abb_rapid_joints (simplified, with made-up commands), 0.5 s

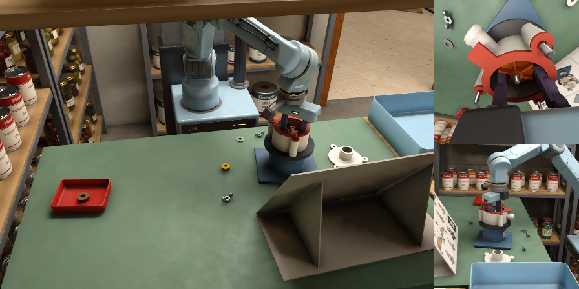R joints 13 39 50 83 -56 87 -123, 588 160 129, 0 -1 -100, 66 75 -1, 42. Torso joints 422. Base. Camera 1390 -173 721, -78 14 -61, 17 98 1
MoveAbsJ [12.6,38.6,50.3,82.8,-56.3,86.9,-123.4], v10, fine, tool0;
g_MoveTo 42.0;
Set_torso [422.4];
Set_base [0.0,0.0,0.0];

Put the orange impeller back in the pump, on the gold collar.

MoveAbsJ [13.1,38.4,50.4,83.7,-56.0,86.1,-123.1], v10, fine, tool0;
Set_base [-0.1,-0.1,0.0];
